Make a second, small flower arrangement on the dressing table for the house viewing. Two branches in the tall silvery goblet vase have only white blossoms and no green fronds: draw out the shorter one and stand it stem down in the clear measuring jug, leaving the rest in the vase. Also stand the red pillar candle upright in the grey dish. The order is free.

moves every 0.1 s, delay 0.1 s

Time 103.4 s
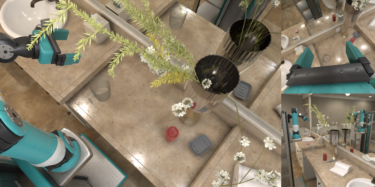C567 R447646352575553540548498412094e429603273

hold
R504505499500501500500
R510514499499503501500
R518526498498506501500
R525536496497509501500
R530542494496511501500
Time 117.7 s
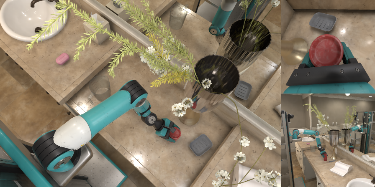C567 R551798311575557467460499408065e495699332

R502480500
R510472498500498499500
R520469494501497499500
R534476490501494500500
R542489488500493500500
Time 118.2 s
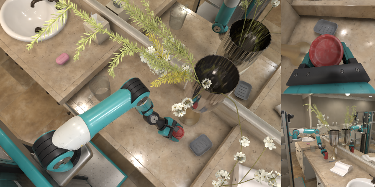C567 R557787310576557470463500407065e499687326

R541497488500493500500
R534499489500494500500
R525499492500495499500
R516499495500496499500
R508499498500498500500
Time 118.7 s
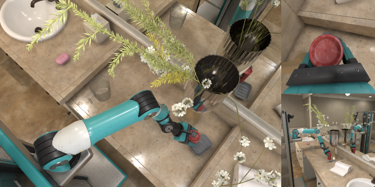C567 R575785304579557478473500404065e506687314

hold
hold
hold
R507500498500499500500
R515501496500498500500
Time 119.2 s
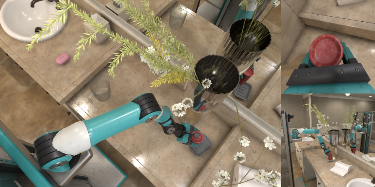C567 R576785304579557479474500403065e507687313

R523501492500498500500
R527502491500497500500
R526508492500497500500
R518515494
R509517497500499499500
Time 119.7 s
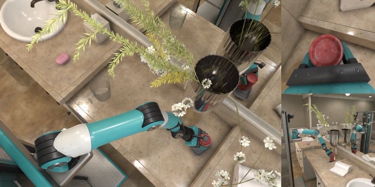C567 R588788300580558482478500402065e510692305

R503516499
R500512500
R499508500
R499503500
R499502500500500500529
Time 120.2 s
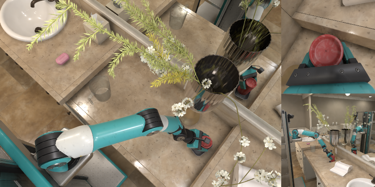C567 R590795299580557483479500402065e510702303

hold
hold
hold
R500500500
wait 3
R500498500
R500492500e500492500
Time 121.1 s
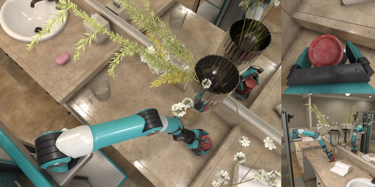C567 R590796299580557483479500402094e510702303

R500483500e500483500
R500476500e500475500
R499477500e501476500
R499482500e500482500
R500481500e500482500
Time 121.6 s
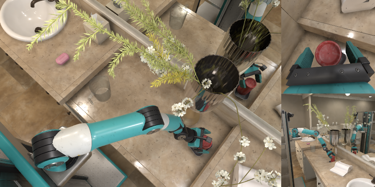C567 R590787299580557483479500402094e510693304

R500479500e500480500
R500478500e500478500
R500482500e500482500
R500489500e499489500
hold
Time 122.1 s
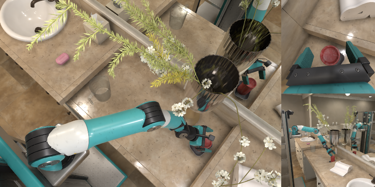C567 R590776299580557483479500402094e510682304

hold
hold
hold
hold
R503497497506502499500
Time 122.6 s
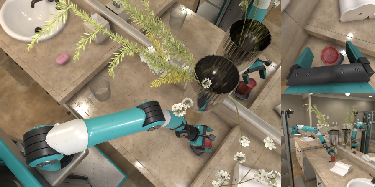C567 R590775299580557483479500402094e510682303

R505495493512505498494
R508493488520508496500
R510492486527510495493
R511490483530512494500
R510489483532513495493
